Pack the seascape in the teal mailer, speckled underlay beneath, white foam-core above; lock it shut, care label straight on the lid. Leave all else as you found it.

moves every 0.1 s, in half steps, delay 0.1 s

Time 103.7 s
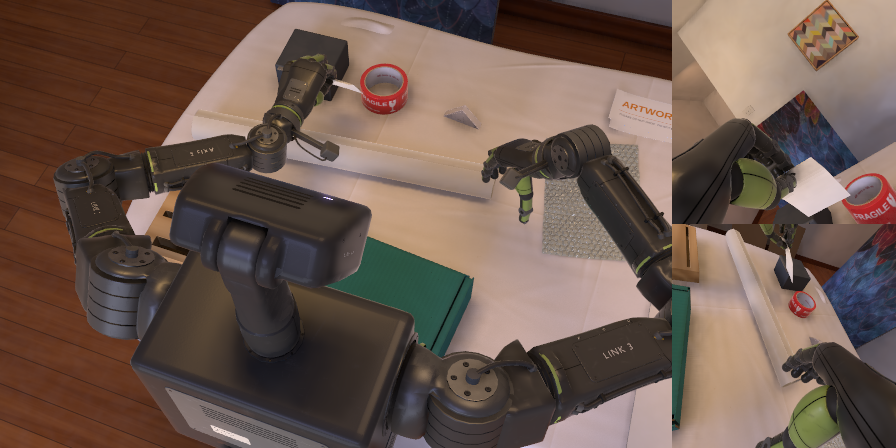C558 R548791447493599488453507588085t515497624i521597626m504597625r487597622l473598606e592743362 L476789511529566569474575439000t515458624i520447625m504446625r488450621l472449609e384764438

L569498424506504498500e548532501
L569498424505504496500e551534499
L570500426505502496500e557534497
L570500426506502498500e562534495
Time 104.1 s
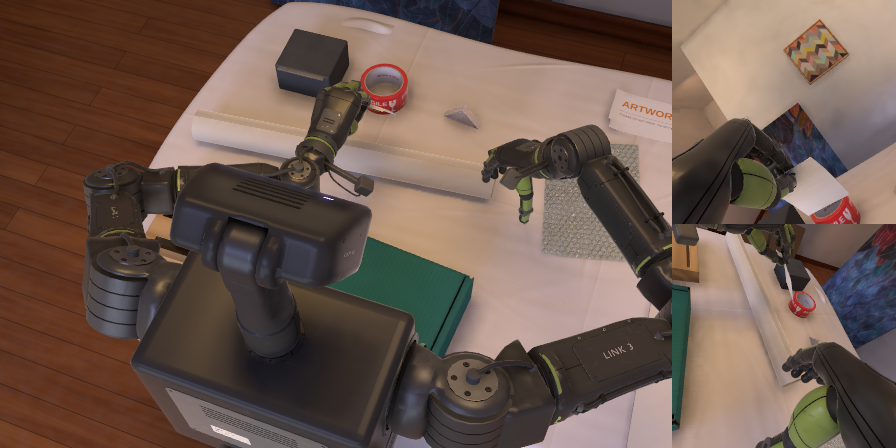C558 R548791447493599488453507588085t515497624i521597626m504597625r487597622l473598606e592743362 L492789495532563571474578443000t515458624i520447625m504446625r488450621l472449609e393771438

L567500424506504498500e562532493
L566500427506504498500e563532491
L562498433506504498500e562528489
L548498447e549520489
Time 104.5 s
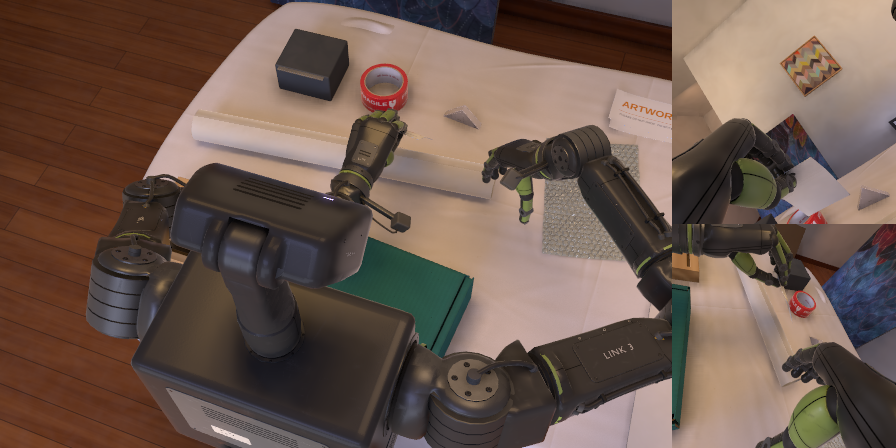C558 R548792447493599488453507588085t515497624i521597626m504597625r487597622l473598606e592743362 L507790479535559573475581446000t515458624i520447625m504446625r488450621l472449609e407778436

L530498462504502499500e535514491
L514498482
hold
L497498499
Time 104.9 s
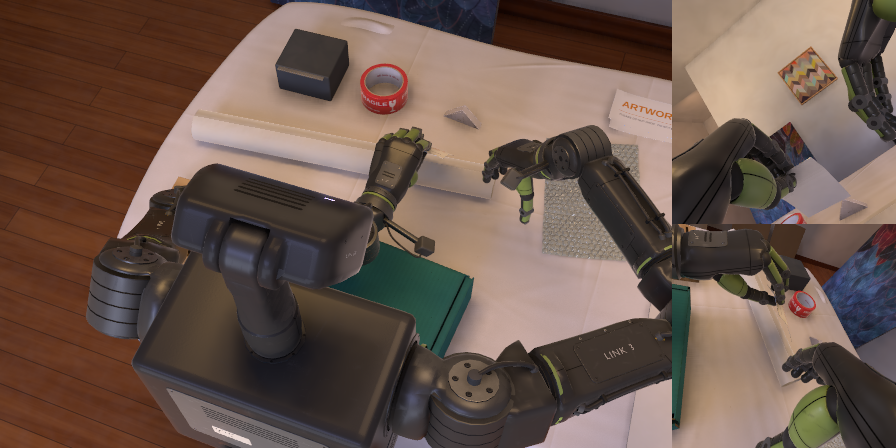C558 R549792447493599488453507588085t515497624i521597626m504597625r487597622l473598606e592743362 L515790470536557574474582449000t515458624i520447625m504446625r488450621l472449609e415782434

Lt500491497i500509496m500504498l500501500
L497498499
hold
hold
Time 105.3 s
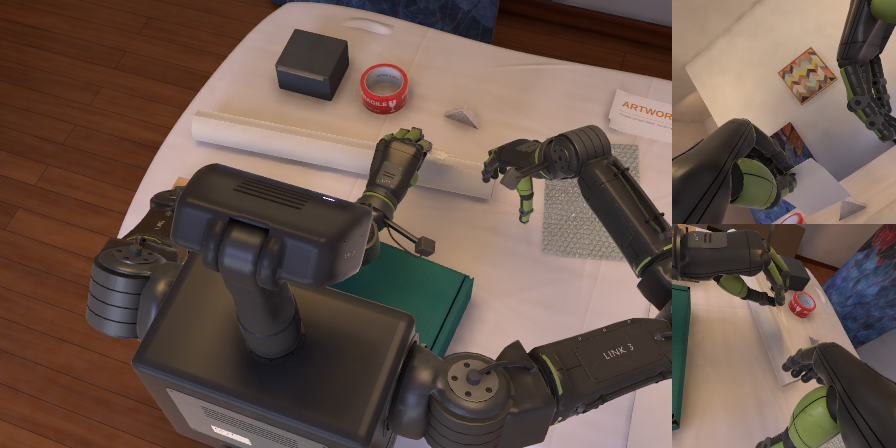C558 R548791447493599488453507588085t515497624i521597626m504597625r487597622l473598606e592743362 L515790470536557574474582449000t515458624i521448625m504446625r488450621l472450609e415782434

L496500501
hold
hold
hold
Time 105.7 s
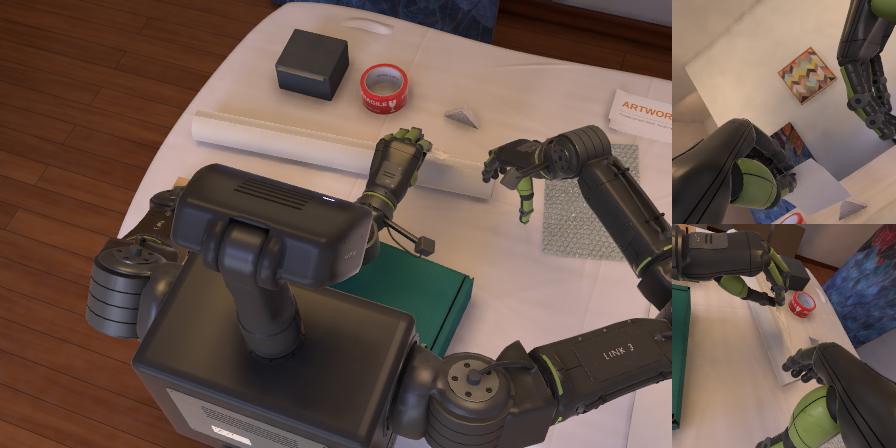C558 R548792447493599488453507588085t515497624i521597626m504597625r487597622l473598606e592743362 L515790471536557574474582449000t515458624i521448625m504446625r488450621l472450609e415782434

B497500500
B488500500
B474500500
B461500500
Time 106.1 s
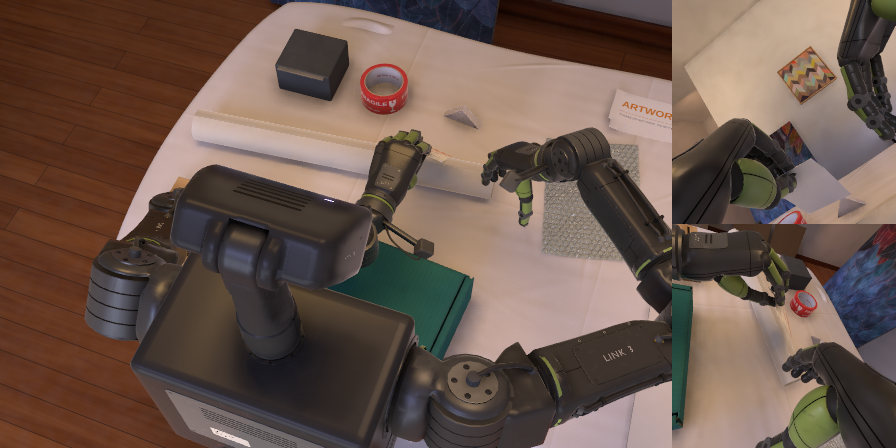C558 R548792445493599488453508588085t515497624i521597626m504597625r487597622l473598606e592743360 L514791469536558573474582449000t515458624i521448625m504446625r488450621l472450609e414782433

B450500501
L495494491 B443500501
B439500501
B438500500
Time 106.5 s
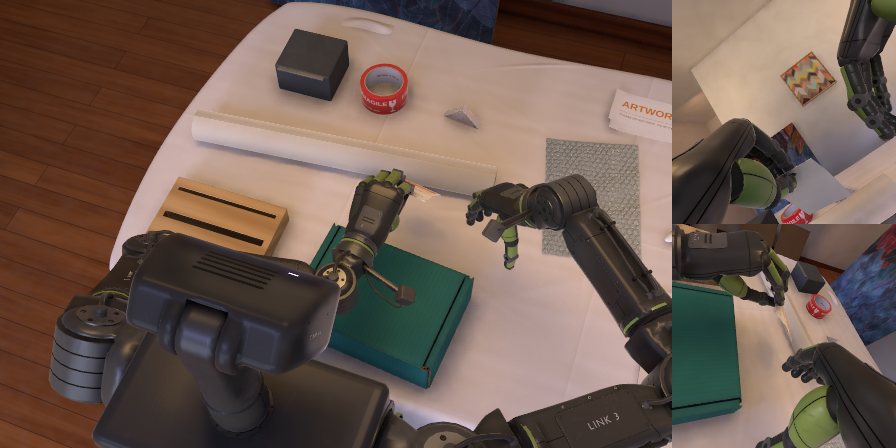C558 R539791423493599488453507588085t515497624i521597626m504597625r487597622l473598606e584743341 L505789446536557574475582449000t515458624i521448625m504446625r488450621l472450609e406782414

B439500500
B445500501
B452500501
B463500500
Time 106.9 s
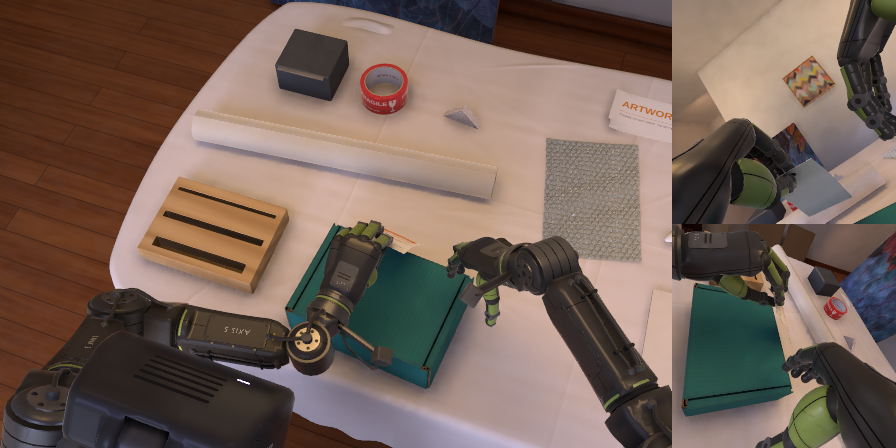C558 R529791400493599488452507588085t515497624i521597626m504597625r487597622l473598606e575743317 L496790423536557574475582449000t515458624i521448625m504446625r488450621l472450609e397782389

B476500500
B489500500
hold
hold
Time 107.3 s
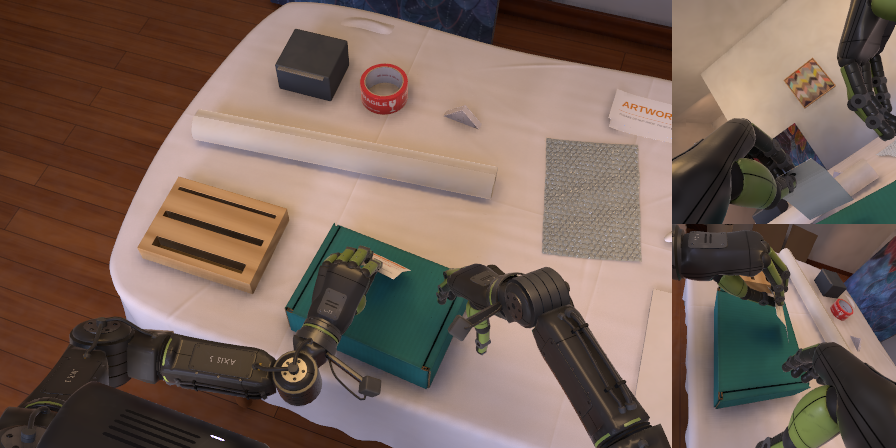C558 R526791391493599489452507588085t515497624i521597626m504597625r487597622l473598606e570743306 L492789414536557574475582449000t515458624i521448625m504446625r488450621l472450609e393782378

hold
Lt501492497m501505498
hold
hold
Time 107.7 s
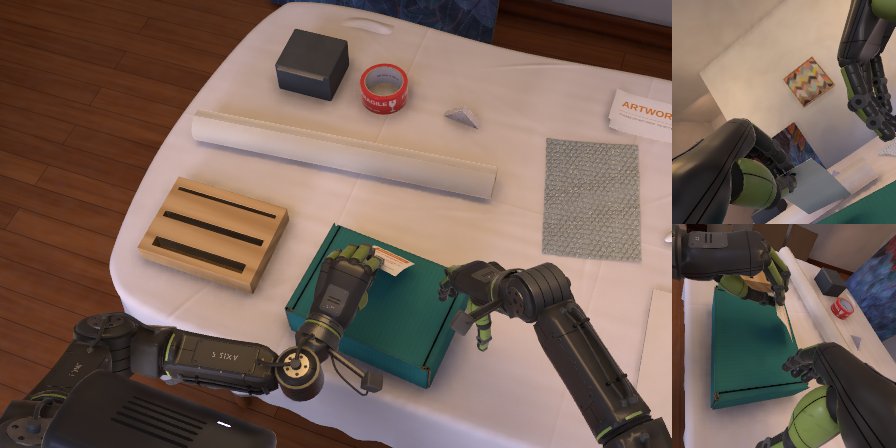C558 R526792392493599488452507588085t515497624i521597626m504597625r487597622l473598606e570743307 L493790415536557574475582449000t515459624i521448625m504447625r488450621l472450609e393782379

hold
hold
hold
R493502516500496500500 L497504499499498498500
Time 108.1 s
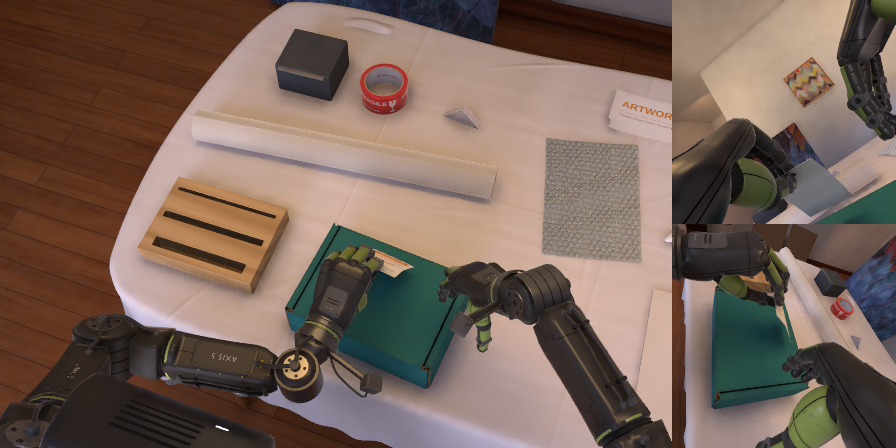C558 R526792392493599488452507588085t515497624i521597626m504597625r487597622l473598606e570743306 L493790415536557574475582449000t515459624i521448625m504447625r488450621l472450609e393782378

R490506530500494500500 L497510499499496498500
R487510537500492500500 L498514501499496498500
R487510539500490500500 L498514501499496496500
R488508541502490499500 L500514500499496496500
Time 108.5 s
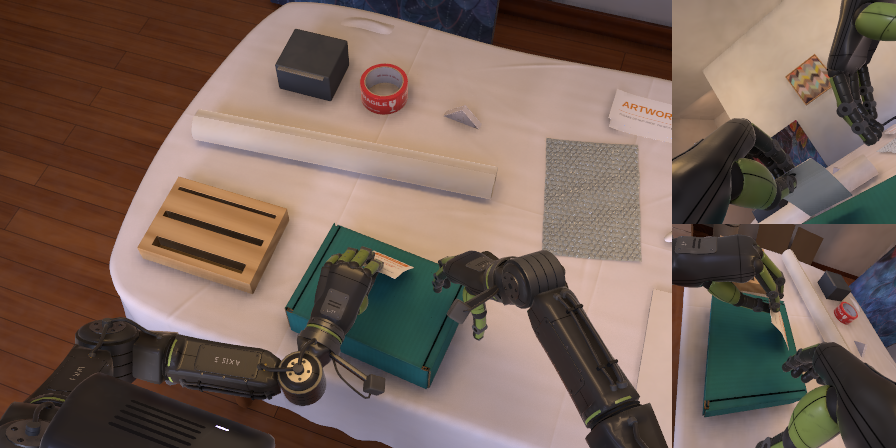C558 R525794398493599487448507585085t515497624i521597626m504597625r487597622l473598606e568744312 L492793415535557574477582448000t515459624i521448625m504447625r488450621l472450609e393783377

R487508539502492499500 L500512500499496498500
R488508537500492500500 L497514499499496498500
R489508532500492500500 L496518495499496498500
R492504518 L494520490
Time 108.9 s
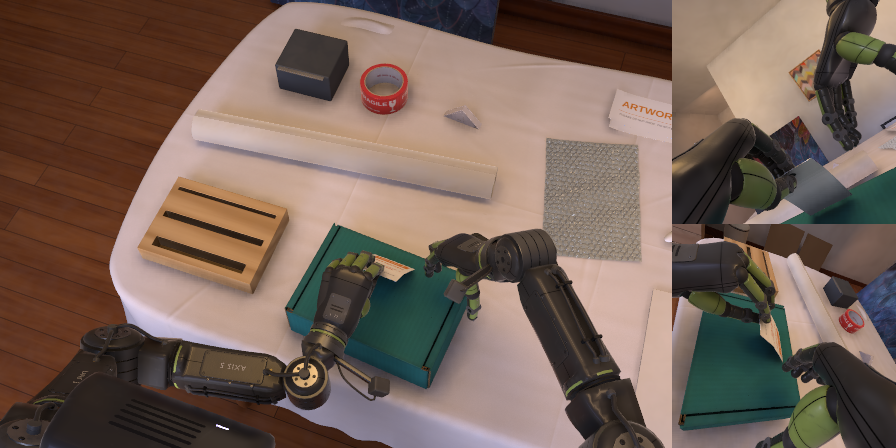C558 R523796407494599487442507581085t515497624i521597626m504597625r487597622l473598606e562746321 L493796415534557575480582446000t515459624i521448625m504447625r488450621l472450609e395785375

R493500505 L492520486
R488502502 L492520486498500501500
R476508505 L493518488
R470512505 L495512493498500501500e498498501
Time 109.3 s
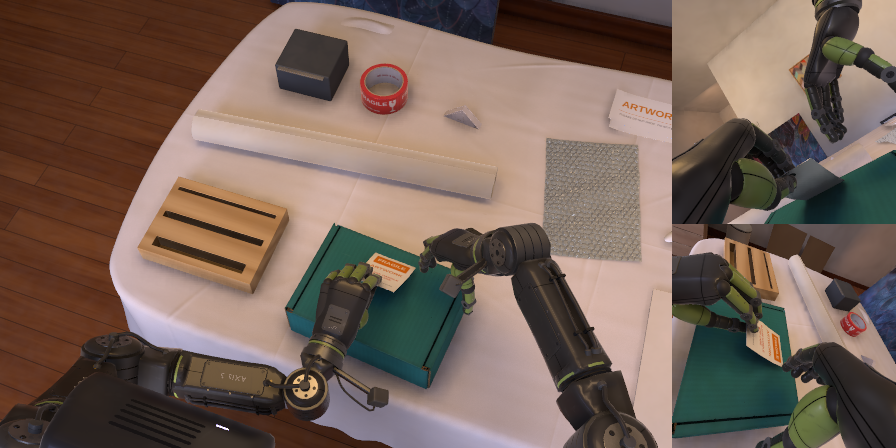C558 R521797409494599487441507581085t515497624i521597626m504597625r487597622l473598606e560747324 L491801413533558575480582446000t515459624i521448625m504447625r488450621l472450609e394787373

R468512506 L496508495496500501500
R467512509 L497506497496500501500
R467512509 L496506495496500501500
R468512506 L496506495
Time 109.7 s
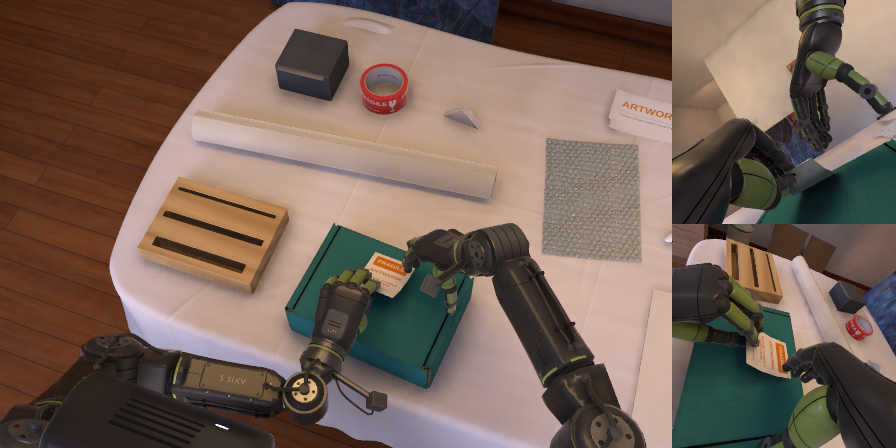C558 R514800411494599487441507581085t515497624i521597626m504597625r487597622l473598606e557749327 L491803412532560573479580444000t515459624i521448625m504447625r488450621l472450609e394788373

R468512506 L496506495498500501500m500505497
R468512506 L497506497496500501500
R468512506e485502517 L497506497496500501500
R471512503 L498510494496500501500
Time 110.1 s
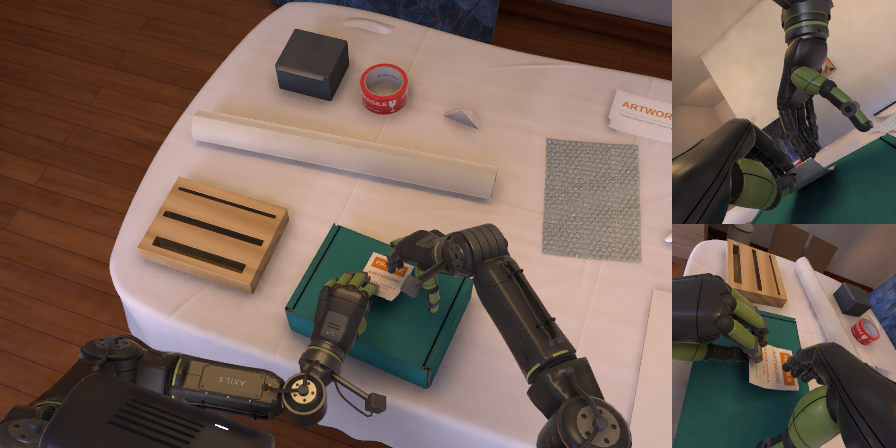C558 R507803413494599487441507581085t515497624i521597626m504597625r487597622l473598606e554750330 L490805412532562572479579442000t515459624i521448625m504447624r488450621l472450609e394788372

R476512499 L498514494494500502500
R482514492 L498516494493500503500
R489514489 L497518497491500505500
R495518487 L499516496493500505500
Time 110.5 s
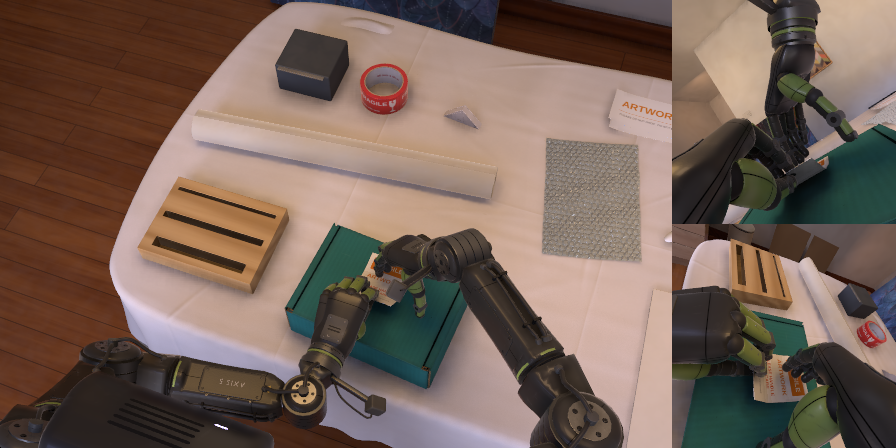C558 R503807412494599487442507581085t515497624i521597626m504597625r487597622l473598606e553751331 L490809411530566569477575438000t515459624i521448625m504447624r488450621l472450609e394789371

R496520489 L499508498496500501500
R495522493 L497504499
R496522495
R499514496
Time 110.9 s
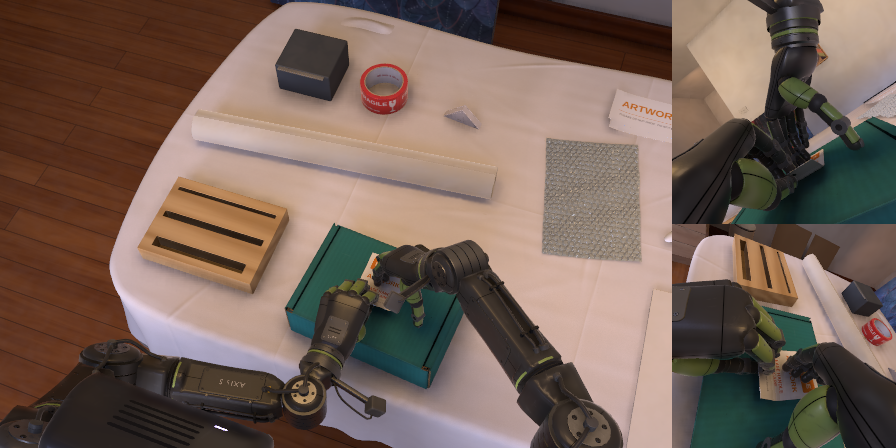C558 R502811411494599488442506581085t515497624i521597626m504596625r487597622l473598606e553754330 L490811410530568567476573436000t516459624i521448625m504448624r488449621l472450609e394789371

hold
hold
Rm500501501
Lt500493498i499506498m500503499
Lt500498499i500502499m500501499
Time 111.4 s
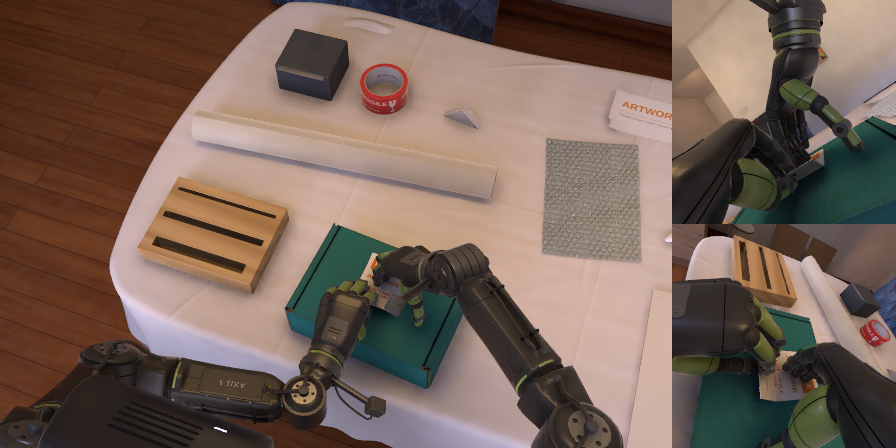C558 R502811411494599489442505581085t515497624i521597626m504596624r487597622l473598606e553754330 L490811410530568567476573436000t516459624i521448625m504448624r488449621l472450609e394789371

Rm500501502 Lt500501500i500499500m500499500r500499500l500499500
Lt500503500i500497500m500497500r500496500l500496500
Rm500502502 Lt500505500i500495500m500495500r500495500l499495500
Lt500508500i500492500m500493500r500491500l500488500
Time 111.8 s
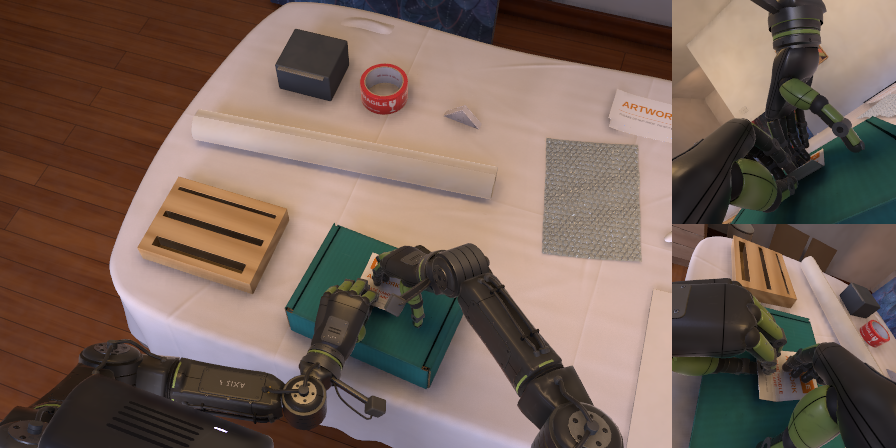C558 R502811411493599489442505581085t515497624i521597626m504596625r487597622l473598606e553754330 L490811410530568567476573436000t516461624i521446625m504446624r488447621l472448609e394789371

Rm500503501 Lt499508501m500494501
Lt499507501i500496501
Lr500498501l501497500
Rm499504501 Lt499504500
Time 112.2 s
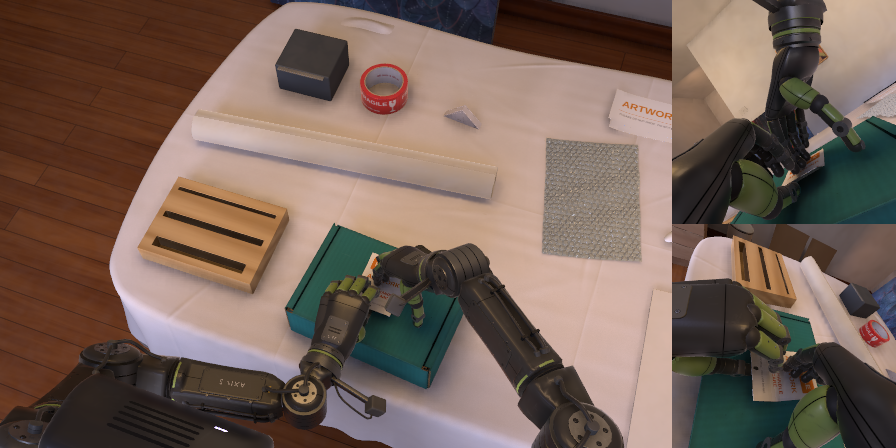C558 R502811411493599490442505581085t515497624i521597626m504596625r487597622l473598606e553754330 L490811410530568567476573436014t516468624i521439625m504439625r488439621l472437609e394789371

R498510494
L498498494
L494498490t498503501
Rm499505501 L492496486
L492496484t498502501
L491496482
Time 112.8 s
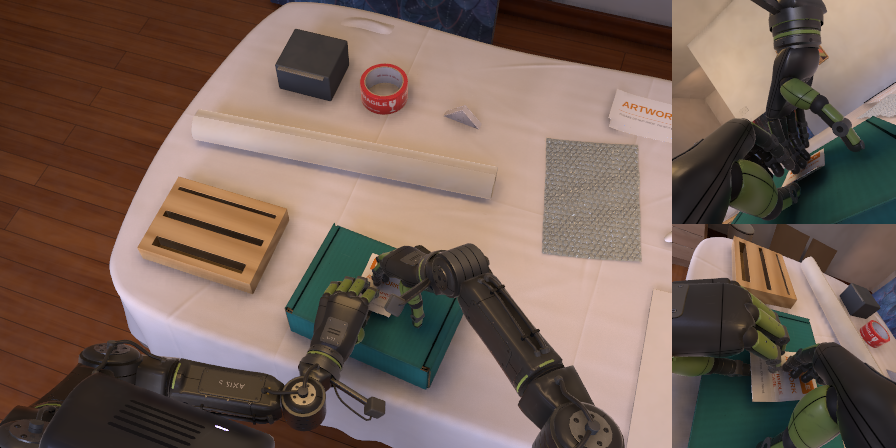C558 R502811411493599489442505581084t515497624i521597626m505595625r487597622l473598606e553754329 L489811410529568567476573437015t516469624i521439626m504439625r488438622l473437609e393789371

Rm498506501 L490496480t498502500e494498502
L491496482
Rm498506500 L494496490t499501500
Lt501498500
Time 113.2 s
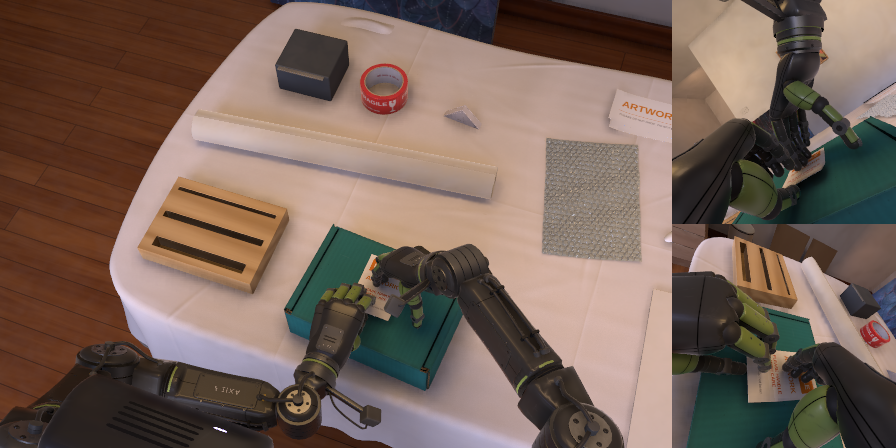C558 R502811411493599489441505581085t515497624i521597626m504596626r487597622l473598606e553754329 L488810406530568567476574437016t514470625i521439626m504439625r488438622l473436609e392789371

Lt501497500
L498498501
hold
L497496497t500505500i500494500m500494500r500494500l500494500
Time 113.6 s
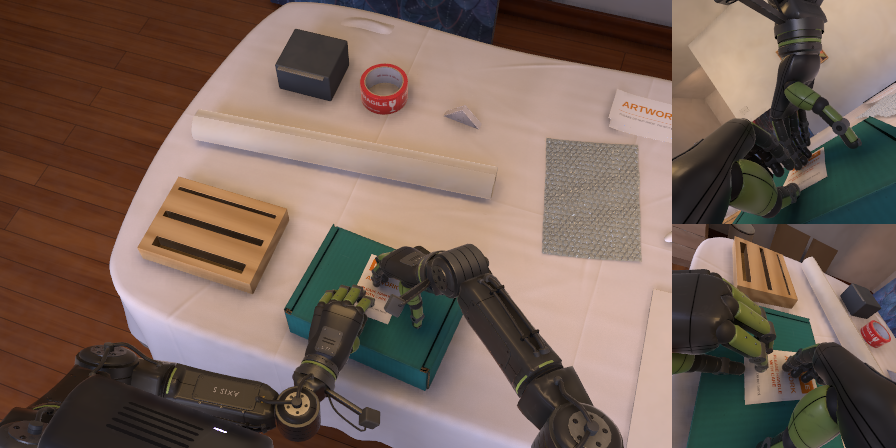C558 R502811411493599489441505581085t515497624i521597626m504596625r487597622l473598606e553754330 L488810406530568567476573436014t515468625i521439626m504439625r488438622l473436609e392790370

Rm499506500 L485488484t500517500i500482500m500485500r500487500l500487501
L472480472t500527500i500475500m500478501r500474500l497474500
L461472466500502500500i500478500m500482501l499479499
R501508497m498506501 L452468469500506500500m500485500l501487498
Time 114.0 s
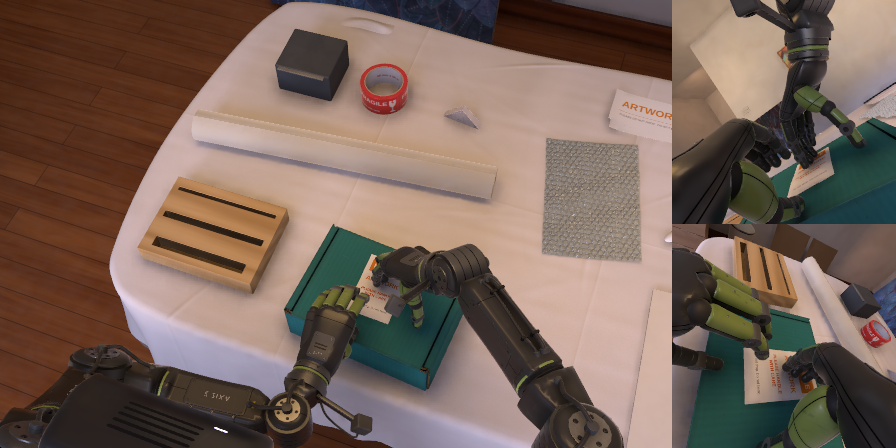C558 R502811411493599489441505581085t515497624i521597626m504597625r487597622l473598606e553755330 L484807402530568567476573436052t515487625i521419626m504421626r488419622l471416611e389790370

R499494496m498506501 L433466483502516499500t500506499m500492499r500495499e416468515
R497480493 L414462499504524500500t500502499e379442521
R488474479 L401458510504530500500e357418512
R480476460m501497500 L397456510504532499500e351400497
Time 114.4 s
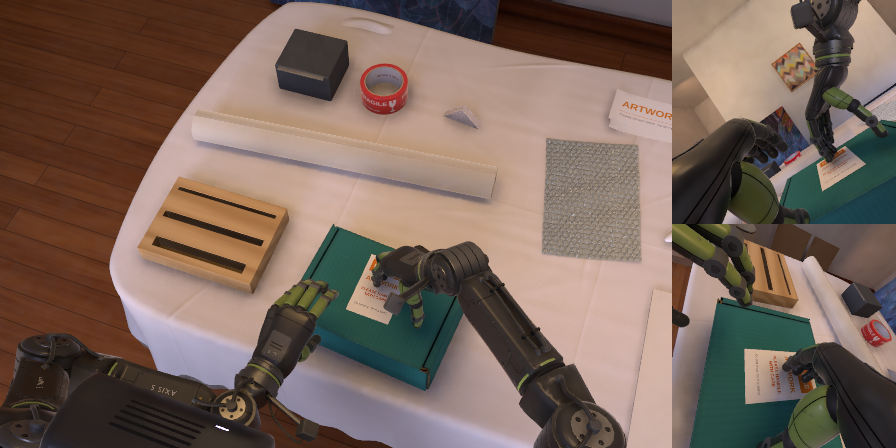C558 R502809410494599488442506581088t515497624i521597626m503602626r487597622l473598606e553754330 L469800399538567564467574442070t515496624i521411626m504411625r488411621l473409609e371784372

R477486447m501495500 L400458507506532498500e360388481
R478494448 L408460506506528498500
R484506465 L427470507502522499500
R493518481 L451480506502516499500
